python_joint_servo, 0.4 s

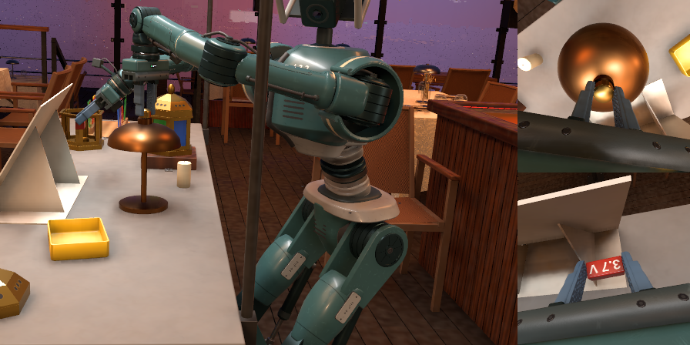R joints 119 82 -122 115 -128 55 60, 524 -427 176, 72 -17 -67, -23 -97 0, 51. L joints 102 -13 -79 63 -83 103 -162, 421 -142 243, -1 0 -100, 86 51 0, 27. Torso joints 345. Base. Camera 816 1340 485, -42 -88 -24, -91 41 6
right.servo_j([2.077, 1.424, -2.133, 2.005, -2.234, 0.956, 1.046])
right.gripper.move(0.051)
left.servo_j([1.779, -0.232, -1.383, 1.092, -1.447, 1.791, -2.826])
left.gripper.move(0.027)
torso.move(0.345)
base.move(0.000, 0.000, 0.000)

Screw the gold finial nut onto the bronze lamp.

right.servo_j([2.077, 1.425, -2.134, 2.006, -2.235, 0.955, 1.047])
right.gripper.move(0.041)
left.servo_j([1.780, -0.232, -1.382, 1.091, -1.446, 1.791, -2.827])
left.gripper.move(0.042)
